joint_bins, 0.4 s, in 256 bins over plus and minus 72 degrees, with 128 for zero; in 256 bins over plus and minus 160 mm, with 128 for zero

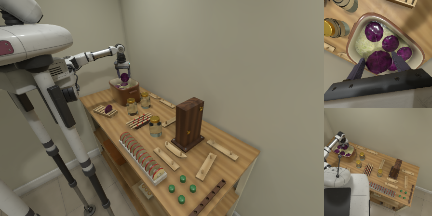R joints -53 98 83 88 82 98 121, 789 87 1026, -1 0 -100, -39 92 0, 75. Torso joints 666. Base. Camera -151 -748 1456, 75 40 -53, 44 -90 -4

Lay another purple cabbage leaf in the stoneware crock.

131 124 132 123 132 123 132 168 128 128 128 128
